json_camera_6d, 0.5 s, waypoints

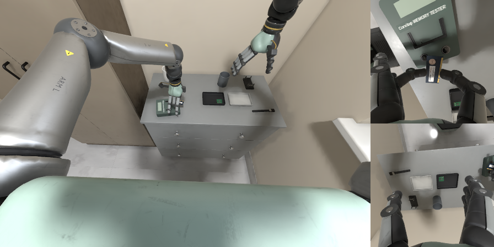R 288 -234 538, 0 52 85, -100 -3 2, 126, tips 0 -75 145, 23 74 147, 0 74 147, -23 74 147. L -45 -132 757, 3 51 86, 31 -82 47, 23, tips 0 24 130, 23 -93 137, 0 -17 131, -23 -85 141. Camera 648, 0 -52 -85
{"right": {"position": [0.288, -0.234, 0.538], "rotation": [-0.038, 0.851, -0.524, -0.999, -0.032, 0.020], "gripper": 0.126, "thumb": [0.000, -0.075, 0.145], "index": [0.023, 0.074, 0.147], "middle": [0.000, 0.074, 0.147], "ring": [-0.023, 0.074, 0.147]}, "left": {"position": [-0.045, -0.132, 0.757], "rotation": [-0.950, -0.251, 0.186, 0.310, -0.824, 0.474], "gripper": 0.023, "thumb": [0.000, 0.024, 0.130], "index": [0.023, -0.093, 0.137], "middle": [0.000, -0.017, 0.131], "ring": [-0.023, -0.085, 0.141]}}

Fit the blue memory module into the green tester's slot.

{"right": {"position": [0.288, -0.234, 0.538], "rotation": [-0.038, 0.851, -0.524, -0.999, -0.031, 0.021], "gripper": 0.126, "thumb": [0.000, -0.075, 0.145], "index": [0.023, 0.074, 0.147], "middle": [0.000, 0.074, 0.147], "ring": [-0.023, 0.074, 0.147]}, "left": {"position": [-0.100, -0.133, 0.759], "rotation": [-0.419, -0.755, 0.505, 0.907, -0.380, 0.184], "gripper": 0.009, "thumb": [0.000, 0.020, 0.128], "index": [0.023, -0.092, 0.138], "middle": [0.000, -0.012, 0.128], "ring": [-0.023, -0.085, 0.141]}}
